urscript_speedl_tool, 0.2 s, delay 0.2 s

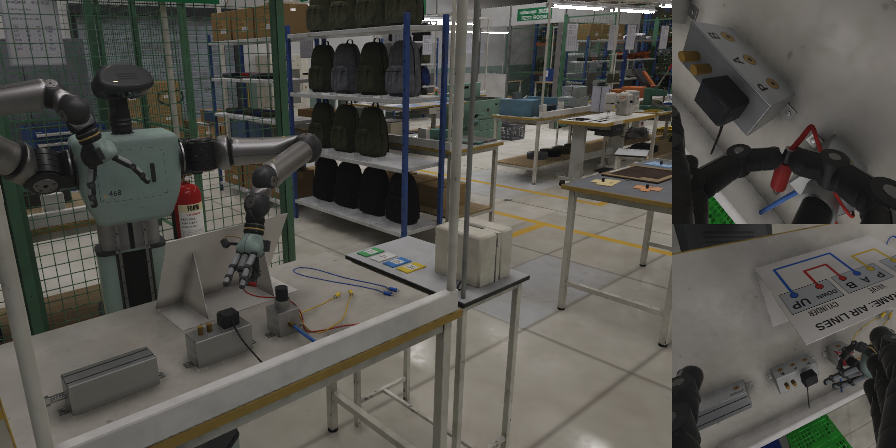R -604 334 1467, 30 94 17, 82 -34 47, 126, tips 0 -75 145, 23 74 147, 0 74 147, -23 74 147. L -266 612 1428, -12 89 -45, 26 46 85, 4, tips 0 13 129, 23 -86 142, 0 -9 130, -23 -78 145. Base. Camera 754, -1 29 96, 100 2 0

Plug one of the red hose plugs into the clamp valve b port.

speedl(in_tool([-0.002, -0.002, 0.000, 0.00, 0.00, 0.00]), a=5) # right
rq_move(0) # right
set_thumb([0.000, 0.000, 0.000]) # right
set_index([0.000, 0.000, 0.000]) # right
set_middle([0.000, 0.000, 0.000]) # right
set_ring([0.000, 0.000, 0.000]) # right
speedl(in_tool([0.144, -0.155, 0.194, 0.20, 0.38, 0.79]), a=5) # left
rq_move(255) # left
set_thumb([0.000, 0.000, 0.000]) # left
set_index([0.000, 0.000, 0.000]) # left
set_middle([0.000, 0.000, 0.000]) # left
set_ring([0.000, 0.000, 0.000]) # left
set_base([0.000, 0.000, 0.00])
